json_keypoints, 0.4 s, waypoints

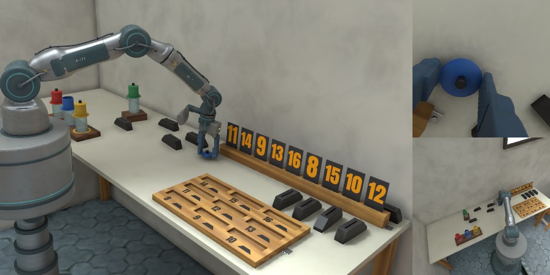R 680 -165 26, -7 12 -99, -49 86 13, 54. Base. Camera -272 -1480 740, 55 75 -37, 81 -58 3
{"arm": {"points": [687.7, -178.9, 144.7, 697.8, -196.9, 20.8, 661.5, -133.2, 30.7]}, "base": [0.0, 0.0, 0.000]}

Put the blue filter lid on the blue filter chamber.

{"arm": {"points": [666.8, -141.6, 209.4, 676.2, -158.1, 85.6, 641.1, -96.7, 95.3]}, "base": [-0.1, -0.1, 0.000]}
